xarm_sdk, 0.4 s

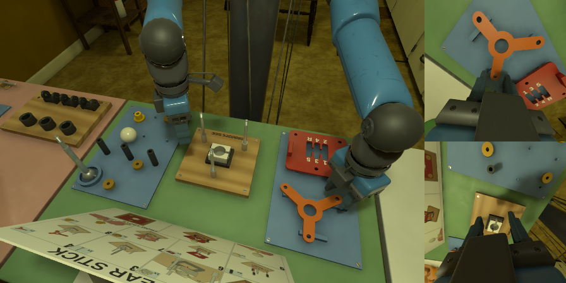R 391 -78 131, 0 1 -100, -89 -46 0, 56. L 430 302 52, 0 0 -100, -80 -60 0, 38. Base. Camera 738 123 558, -59 -22 -77, -28 96 -6
right.set_servo_cartesian([391.5, -77.9, 130.8, -179.7, 0.2, -62.9])
right.set_gripper_position(507)
left.set_servo_cartesian([429.9, 302.0, 52.1, 180.0, 0.1, -53.4])
left.set_gripper_position(341)
base.move(0.0, 0.0, 0.0)

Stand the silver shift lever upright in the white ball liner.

right.set_servo_cartesian([418.0, -176.5, 168.7, -180.3, 0.0, -38.5])
right.set_gripper_position(290)
left.set_servo_cartesian([430.0, 301.9, 52.1, 180.0, 0.1, -53.4])
